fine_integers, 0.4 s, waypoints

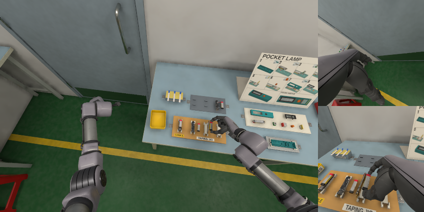R 345 -367 893, 25 51 -82, 85 -52 -6, 30, tips 15 14 125, 23 75 126, 5 44 66, -12 42 59, -28 39 53. L 663 219 833, 3 20 -98, -93 -34 -10, 96, tips 15 12 123, 26 -105 124, 5 -106 125, -16 -106 122, -40 -102 103. Base. Camera 218 -17 1644, 40 -12 -91, -29 -96 0
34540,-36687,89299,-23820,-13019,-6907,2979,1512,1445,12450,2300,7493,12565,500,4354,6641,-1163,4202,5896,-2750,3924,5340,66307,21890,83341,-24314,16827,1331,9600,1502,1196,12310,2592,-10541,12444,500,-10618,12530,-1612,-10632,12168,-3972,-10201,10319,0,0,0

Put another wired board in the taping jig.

34881,-36170,88304,-23584,-13235,-6689,1450,1530,2159,12345,2259,6943,12506,500,4354,6686,-1152,4205,5888,-2729,3931,5333,66313,21878,83345,-24315,16828,1330,9600,1500,1194,12310,2592,-10540,12445,500,-10616,12531,-1612,-10632,12169,-3972,-10201,10319,12,10,1
